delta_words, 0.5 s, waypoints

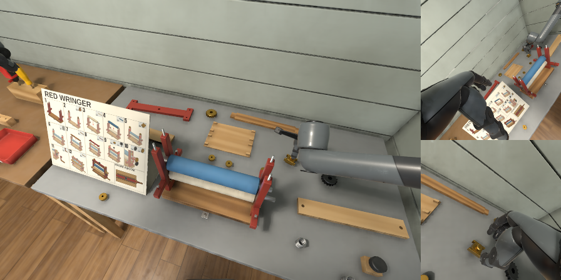R 319 595 442, 0 100 0, 59 0 81, 43, tips 17 17 123, 26 77 125, 6 77 125, -15 77 121. L -350 162 243, 1 100 1, -57 1 -82, 96, tips 17 13 122, 29 -106 123, 6 -107 125, -18 -107 121. Base. Head 0 50. Camera 686, 0 77 64, 100 0 0

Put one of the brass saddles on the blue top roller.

R left 9 down 72 away 12 cw 1t500500500i500500500m500500500r500500500 L right 0 B500500500
